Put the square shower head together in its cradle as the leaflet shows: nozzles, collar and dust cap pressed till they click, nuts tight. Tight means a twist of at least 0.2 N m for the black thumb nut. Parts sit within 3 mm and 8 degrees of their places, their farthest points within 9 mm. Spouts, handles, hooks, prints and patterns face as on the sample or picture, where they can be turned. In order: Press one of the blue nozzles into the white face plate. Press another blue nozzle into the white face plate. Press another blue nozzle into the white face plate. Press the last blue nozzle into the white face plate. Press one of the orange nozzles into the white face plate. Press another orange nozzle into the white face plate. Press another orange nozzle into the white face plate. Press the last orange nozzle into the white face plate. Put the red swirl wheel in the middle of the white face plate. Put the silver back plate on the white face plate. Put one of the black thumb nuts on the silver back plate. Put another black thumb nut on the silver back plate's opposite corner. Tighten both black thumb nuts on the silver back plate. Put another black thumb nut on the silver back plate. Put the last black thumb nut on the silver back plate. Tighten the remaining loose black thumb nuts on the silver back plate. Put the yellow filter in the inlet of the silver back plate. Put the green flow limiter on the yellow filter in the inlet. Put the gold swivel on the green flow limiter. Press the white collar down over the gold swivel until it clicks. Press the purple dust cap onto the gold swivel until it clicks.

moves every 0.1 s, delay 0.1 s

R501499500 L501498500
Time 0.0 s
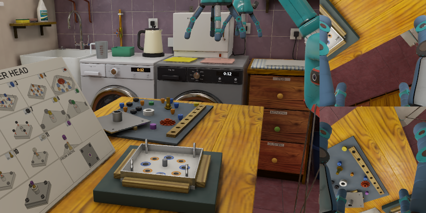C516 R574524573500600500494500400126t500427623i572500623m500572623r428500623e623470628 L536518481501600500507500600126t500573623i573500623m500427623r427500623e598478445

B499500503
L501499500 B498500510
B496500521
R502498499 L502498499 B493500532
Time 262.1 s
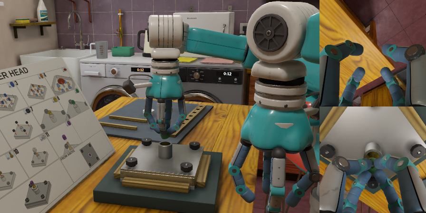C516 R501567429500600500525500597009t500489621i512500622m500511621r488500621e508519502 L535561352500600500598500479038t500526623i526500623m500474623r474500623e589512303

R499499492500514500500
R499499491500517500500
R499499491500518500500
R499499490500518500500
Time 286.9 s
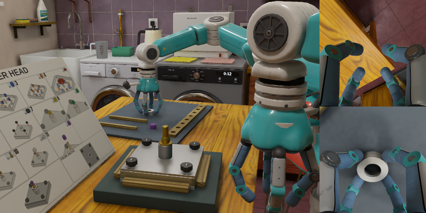C516 R488592554500600500523500597039t500474623i525500623m500526623r474500623e554520580 L535561352500600500598500479038t500526623i526500623m500474623r474500623e589512303

R500489500t500519490i471500484m500472485r528500485
R501479500t500519491i472500485m500474486r527500486
R501466499i472500484m500473486
R502457495i471500484
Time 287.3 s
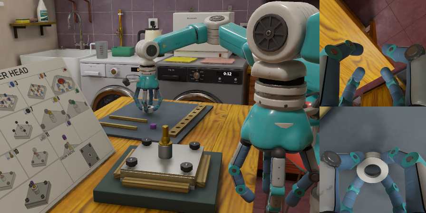C516 R488588554500600500523500597035t500476622i524500622m500524622r476500622e554519580 L535561352500600500598500479038t500526623i526500623m500474623r474500623e589512303

R503456483t500520490i471500483m500472485r528500485
R505462470
R506474457i470500482m500471484r529500484e486497493
R506485450t500521489i469500481m500470483r530500483e480499490
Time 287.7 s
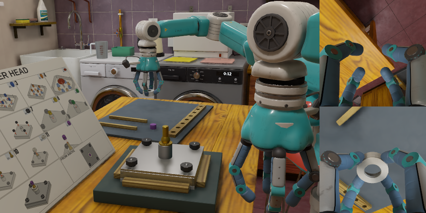C516 R488571547500600500523500597035t500476622i524500622m500524622r476500622e554516579 L535561352500600500598500479038t500526623i526500623m500474623r474500623e589512303

R506491447r531500483
R506492448t500522488i468500480m500469482r531500482
R506492448500500500500i467500480r532500482
R506492447t500523488i467500479m500468481r532500481
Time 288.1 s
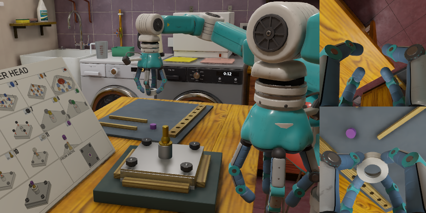C516 R491566525500600500523500597035t500476622i523500622m500524622r476500622e544516574 L535561352500600500598500479038t500526623i526500623m500474623r474500623e589512303

R507492447t500523487i466500478m500467480r533500480
R506492447i465500477m500467479r534500479e468499472
R506492447t500524487m500466479e469496468
R506492447
